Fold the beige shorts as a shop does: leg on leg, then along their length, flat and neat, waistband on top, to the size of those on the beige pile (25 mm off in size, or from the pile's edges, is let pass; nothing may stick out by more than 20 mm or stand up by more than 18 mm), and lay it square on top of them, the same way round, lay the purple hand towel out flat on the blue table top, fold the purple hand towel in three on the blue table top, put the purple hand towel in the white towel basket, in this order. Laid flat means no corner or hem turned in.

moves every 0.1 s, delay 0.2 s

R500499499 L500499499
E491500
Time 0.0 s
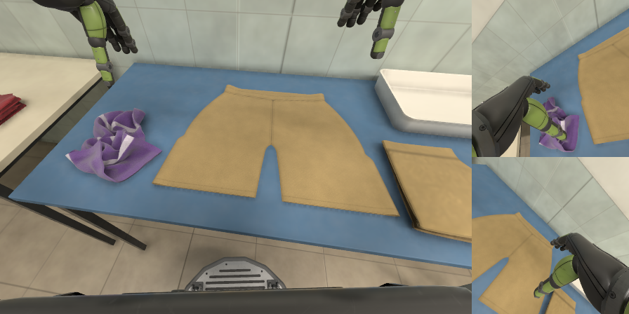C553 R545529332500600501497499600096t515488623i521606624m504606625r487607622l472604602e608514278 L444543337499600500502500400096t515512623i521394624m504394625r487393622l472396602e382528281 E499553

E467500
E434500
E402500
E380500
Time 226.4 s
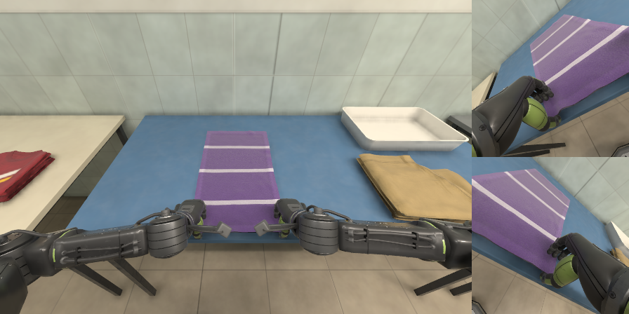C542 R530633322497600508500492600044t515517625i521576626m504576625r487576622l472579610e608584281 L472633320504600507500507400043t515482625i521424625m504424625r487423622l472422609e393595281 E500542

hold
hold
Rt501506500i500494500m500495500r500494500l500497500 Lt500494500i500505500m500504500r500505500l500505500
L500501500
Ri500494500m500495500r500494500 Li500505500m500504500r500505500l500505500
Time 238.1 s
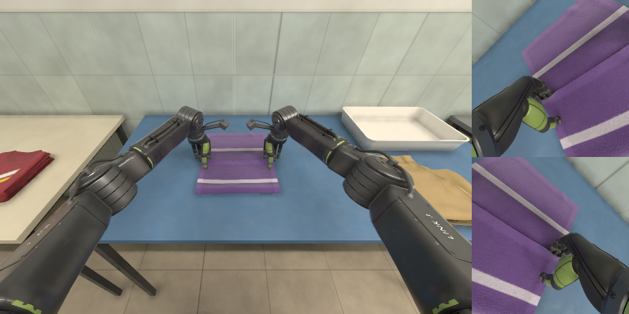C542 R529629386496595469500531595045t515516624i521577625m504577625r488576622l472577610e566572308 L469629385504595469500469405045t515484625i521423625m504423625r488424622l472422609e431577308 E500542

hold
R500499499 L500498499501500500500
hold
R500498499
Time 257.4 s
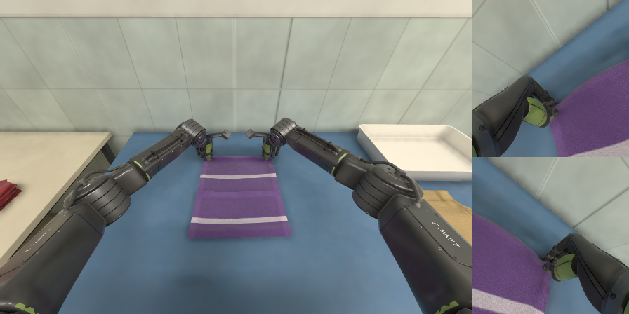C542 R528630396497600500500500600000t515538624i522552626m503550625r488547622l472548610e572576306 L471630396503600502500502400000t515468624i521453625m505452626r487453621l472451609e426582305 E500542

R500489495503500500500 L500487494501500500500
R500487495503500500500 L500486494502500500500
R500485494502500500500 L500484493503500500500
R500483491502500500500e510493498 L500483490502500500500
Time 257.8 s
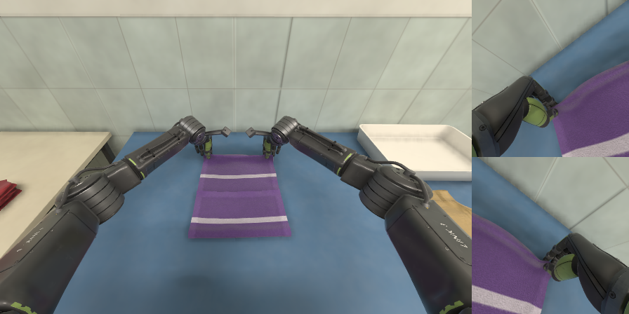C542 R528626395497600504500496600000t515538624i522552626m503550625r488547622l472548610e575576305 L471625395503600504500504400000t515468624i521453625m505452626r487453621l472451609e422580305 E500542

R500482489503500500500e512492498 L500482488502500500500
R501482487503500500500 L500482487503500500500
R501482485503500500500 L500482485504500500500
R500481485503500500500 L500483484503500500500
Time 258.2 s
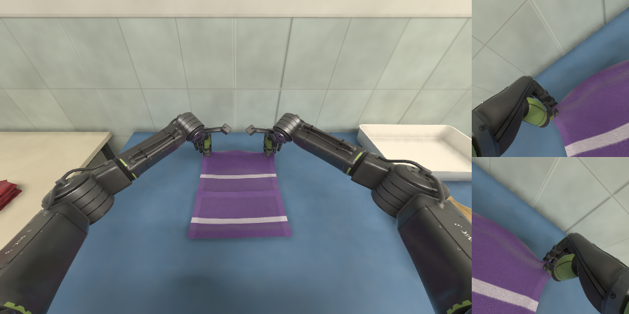C542 R528619391497600508500492600000t515538624i522552626m503550625r488547622l472548610e581573304 L471618391503600508500508400000t515468624i521453625m505452626r487453621l472451609e417579304 E500542

R500483484503500500500 L500484483503500500500
R500484482503500500500 L500484481503500500500
R500485480503500500500 L500485479503500500500
R500486479503500500500 L500486478503501500500
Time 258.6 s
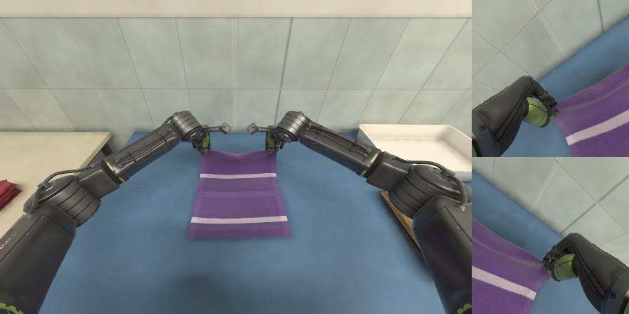C542 R528612385497599513500487599000t515538624i522552626m503550625r488547622l472548610e588572301 L471611384503599513500513401000t515468624i521453625m505452626r487453621l472451609e411579301 E500542

R500488478503500500500 L500488478503501500500e487498494
R500490478503500500500 L500491479503500500500e488498494
R500493479503500500500 L500493478503500500500
R500495478503500500500 L500495477503500500500
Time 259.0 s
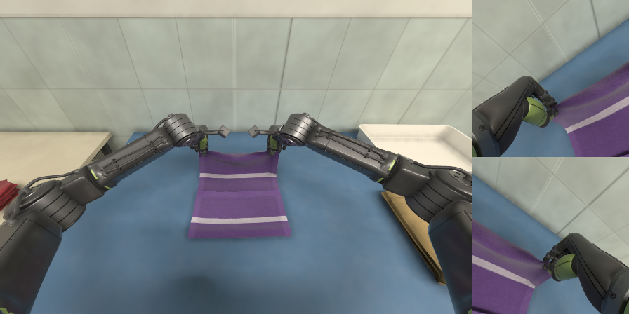C542 R529606376497598518501482598000t515538624i522552626m503550625r488547622l472548610e593571298 L471606375503598518499518402000t515468624i521452625m505452626r487453621l472451609e405579298 E500542

R500496477503499500500 L500496477503500500500
R501496476503500500500e512498492 L500497476502500500500
R501496476503500500500 L500496475502500500500
R500497475503500500500 L500497475503500500500
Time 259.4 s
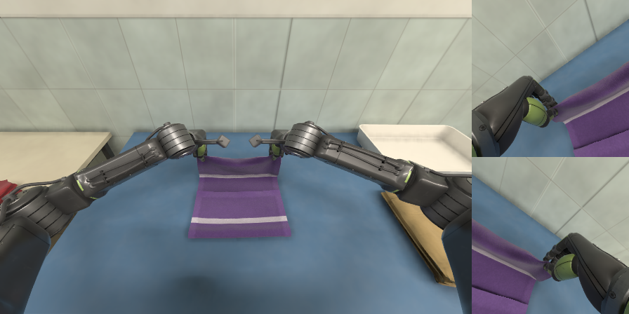C542 R529605367497597523500477597000t515538624i522552626m503550625r488547622l472548610e599572294 L471605366504597523499523403000t515468624i521452625m505452626r487453621l472451609e400581295 E500542

R499499475502500500500 L500498476503500500500
R500499477502500500500 L500500476503500500500
R500500477502500500500 L500501476502500500500e493502494
R500503477503500500500 L500503477502500500500e493502494
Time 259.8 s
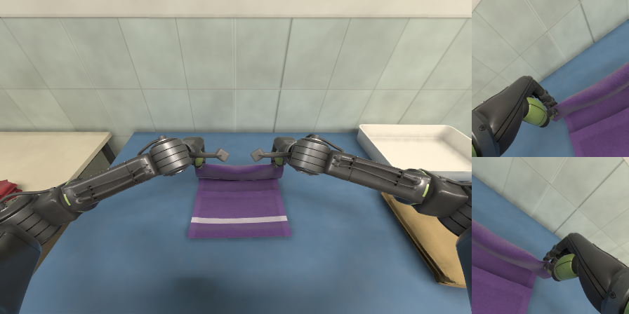C542 R529604357497596527501473596000t515538623i522552626m503550625r488547622l472548610e602572291 L471604356504596527500527404000t515468623i521452625m505452626r487453621l472451609e397583292 E500542

R500505477503500500500 L500505477502500500500e494505493
R500508477502500500500 L500508477502500500500e495507492
R500510477502500500500 L500510477503500500500
R500510478502500500500 L500510477503500501500
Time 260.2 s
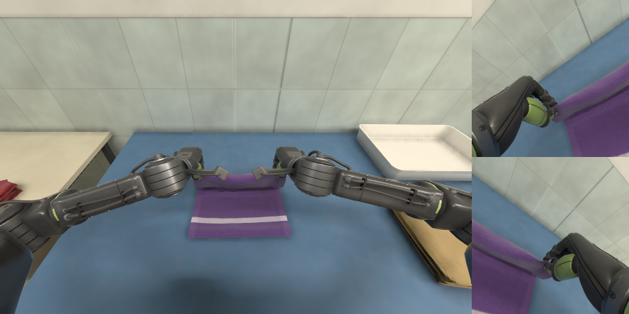C542 R529606347496595531501469595000t515538623i522552626m503550625r488547622l472548610e605575288 L470606346504595531500531405000t515467623i521452625m505452626r487453621l472451609e394585289 E500542

R500510478502500500500 L500510478502500501500
R500512479502500499500 L500512479502500500500
R500512481502500500500 L500512480
R499512482e502506495 L500512482501500500500
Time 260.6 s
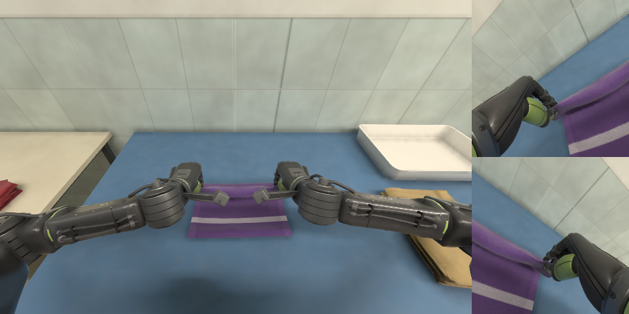C542 R529611338497594534501466594000t515538623i522552626m503550625r488547622l472548610e606579284 L470611337504594535500535406000t515467623i521452625m505452626r487453621l472451609e392589285 E500542

R500512484501500500500 L500512483
R500512486 L500512485501500500500
R500512487501500500500i496474487 L500511487
R499511489 L500511489501500500500e498504495
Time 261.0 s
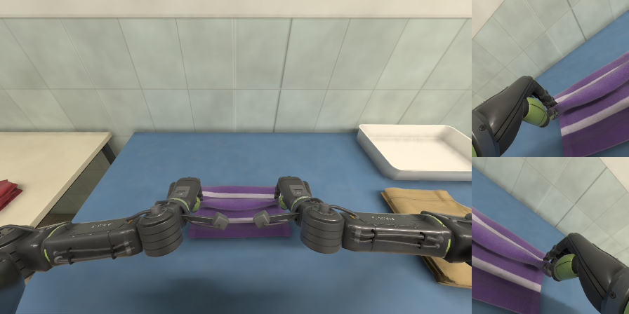C542 R529616331497593536501464593000t515538623i522552626m503550625r488547622l472548610e607583282 L470616329504593536500536407000t515467623i521452625m505452626r487453621l472451609e392593281 E500542

R500510490501500500500 L500510491
R500509492t506539478m502487493 L500509492
R500508493 L500509493
R500507494 L500507494
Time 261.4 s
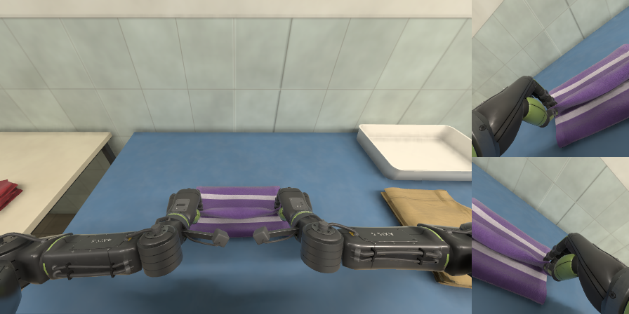C542 R529622327496593537501463593000t515538624i522552626m503550625r488547622l472548610e607586280 L470622325504593537500537407000t515467623i521452625m505452626r487453621l472451609e391595279 E500542

R500506496 L500507495
R500505497 L500505496
R500504497 L500504497
R500503497 L500503498
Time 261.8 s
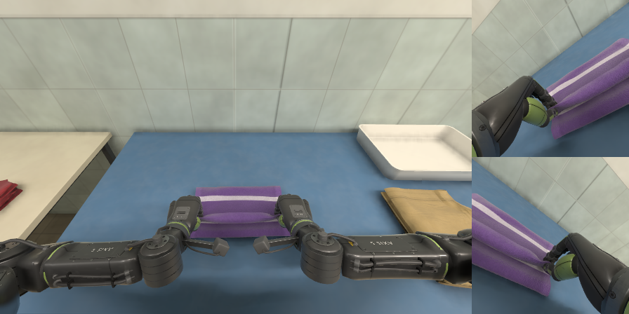C542 R529625325497593538501462593000t515538624i522552626m506550626r488547622l472548610e607588279 L470625323504593537500537407000t515467623i521452625m505452626r487453621l472451609e391597277 E500542

R500502498 L500502498
hold
hold
hold
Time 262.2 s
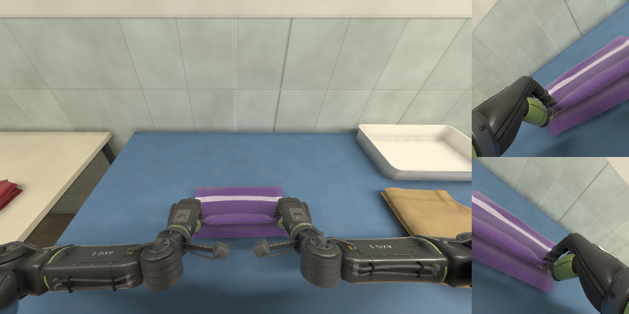C542 R529626324497593538501462593000t515538624i522552626m506550626r488547622l472548610e607588278 L470627322504593537500537407000t515467623i521452625m505452626r487453621l472451609e391598277 E500542

Rt505535482i497478490m499489494r500502500l499503500 Lt505466483i498519490m500509493r500497501l499498500
R500499498499500500500t502514493i499496497m498503498r500508500l497513501 L500498499t502484494i500501498m499494499r500491501l498489501
R500498497498500500500t500489500i499518501m498518501r499524501l499525501 L499498498498501500500t500507500i500480501m499476501r499476501l499477501
R500497497497500500500t500479501i499519499m498520500r499526500l501525500 L499498497497501500500t500516501i500476501m499476500r500475501l500476500
R500497497497500500500t500475501i499523498m499517499r500519500 L500497497497500500500t500521502i499478500m499480499r501484500
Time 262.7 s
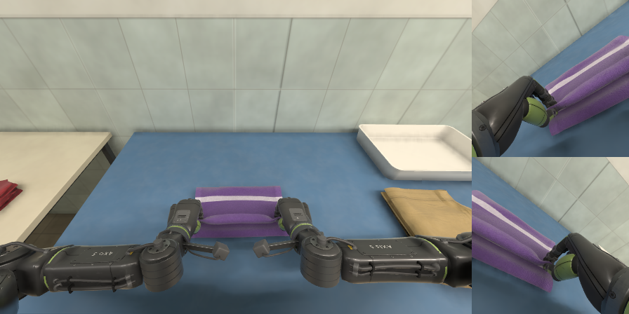C542 R529626324496593536501464593003t515538623i522556626m505557625r487557622l470561611e607588278 L470626322504593536500536407005t515465622i521447625m504443626r487443622l470440610e391597277 E500542

R500498497497500501500t500485501i500513499m499512499r501509499l502508498 L500497497497500499500t500512501i500486499m500491499r501491499l501491499
R501498498497500501500t500496500i500506500m499506500l501503499 L500498497497500499500i500494499l501495499
R501497498497499500500 L499498497497500500500
R500498497497499500500i500499500 L499498497497500500500t500499500l501499500
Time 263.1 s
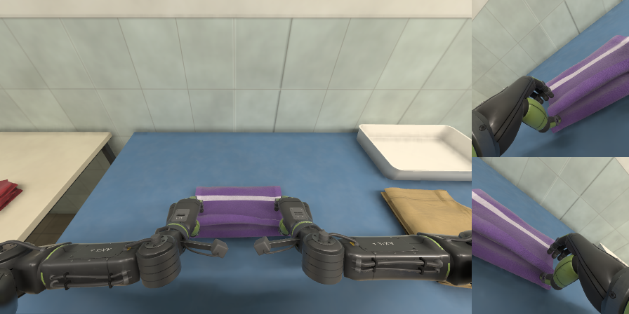C542 R529626323496595532501468595045t515516624i521577625m504576625r488576622l472578609e608587278 L470626321505595532500532405044t515483624i521424625m504424625r488425622l472422609e390597277 E500542

R500498497498500501500 L499498498498500499500
hold
R500498498499500500500 L500498498499500500500
hold
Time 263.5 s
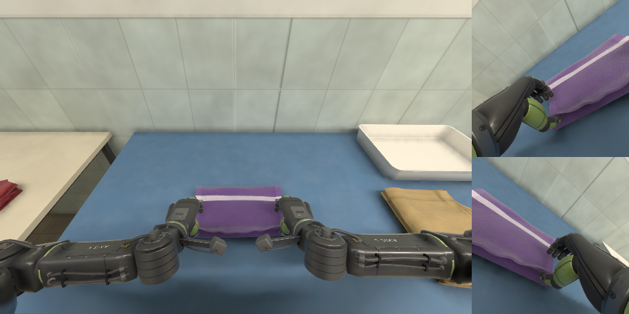C542 R529625322495596529501471596044t515517624i521577625m504576626r488576622l473579609e608586278 L470625320506596528500529404044t515483624i521423625m504424625r488424622l473421609e390596277 E500542

hold
R500499500
hold
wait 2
R500499499 L500499499499500500500
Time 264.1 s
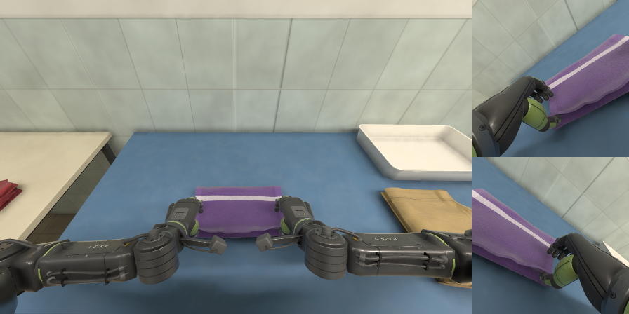C542 R529625322495596528500472596044t515517624i521577625m504576626r488576622l473579609e608586278 L470625320505596528500528404044t515483624i521423625m504424625r488424622l473421609e390596277 E500542

R500499498499500500500
R501499497497500500500 L499499497498500500500
R501499496497500500500e501494502 L498499496497500500500
R502498495496500500500 L497498496496500500500
R504498495494500500500 L496497495494500500500
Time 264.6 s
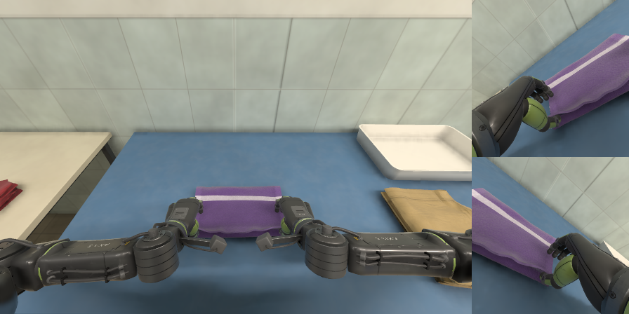C542 R529625321495597525500475597044t515517624i521577625m504576626r488576622l473579609e609585279 L470625319505597525500525403044t515483624i521423625m504424625r488424622l473421609e390595278 E500542

R506497496494500500500 L494497496493500500500
R507497497494500500500 L493497498494500500500
R508497498495500500500 L491497499495500500500
R511496499496500500500 L487495500496500499500
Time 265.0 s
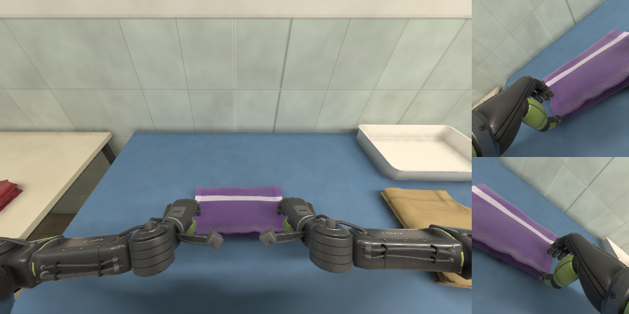C542 R531625319495598517500483599044t515517624i521577625m504576626r488576622l473579609e611582278 L468625317505599516500516401044t515483624i521423625m504424625r488424622l473421609e388593277 E500542

R515493500497500501500 L484493501497500499500e483484492
R516492500498500501500 L483491501498500499500
R516491500498500501500 L484491501498500499500
R515490501497500501500 L485490503498500499500
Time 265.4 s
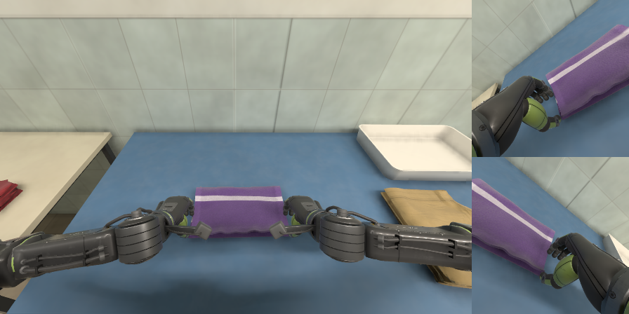C542 R537623319494599511501489599044t515517624i521577625m504576626r488576622l473579609e616577273 L462623318506599511500511401044t515483624i521423625m504424625r488424622l473421609e382587274 E500542

R513489503 L487489505498500499500
R511488505498500501500 L489488507
R508488506 L491488508499500500500
R506488506499500501500 L493489508498500499500
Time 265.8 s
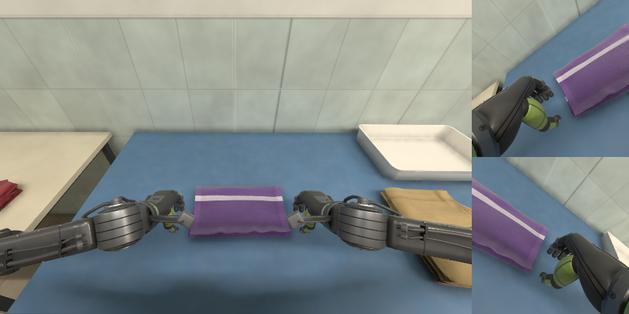C542 R543619320493599508501492600044t515517624i521577625m504576625r488576622l473579609e621571268 L456618319508599508500508400044t515483624i521423625m504424625r488424622l473421609e377581271 E500542

R504490505 L495490507
R504492504499500500500 L497492505
R502494503 L498494503
R501495502 L499496502500500500500
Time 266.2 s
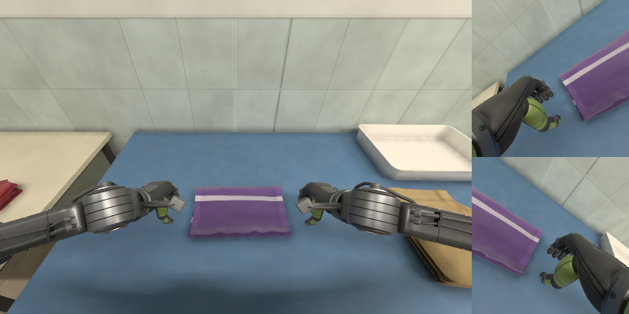C542 R545614322491599506500494600044t515517624i521577625m504576626r488576622l473579609e622569267 L453614323509599506500506400044t515483624i521423625m504424625r488424622l473421609e376578270 E500542

hold
hold
L500499499
hold
